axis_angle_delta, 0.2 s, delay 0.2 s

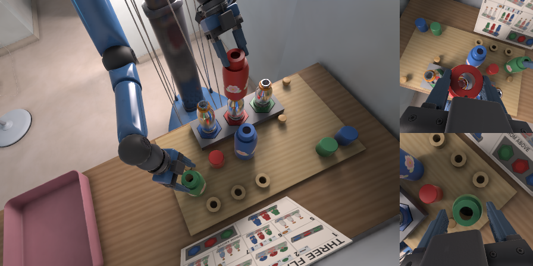R 616 -206 179, 23 32 -92, 80 -60 0, 70. L 422 68 374, 61 7 -79, 12 -99 0, 52. Base. Camera 824 -145 829, -45 5 -89, 40 90 -15

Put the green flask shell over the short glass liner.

right position: -0.2 0.2 -1.9
left position: 0.0 0.0 -4.2; rotation: 0.23 -0.95 -0.22 0.1; gripper: 4.7
base: 0.0 0.0 0.0
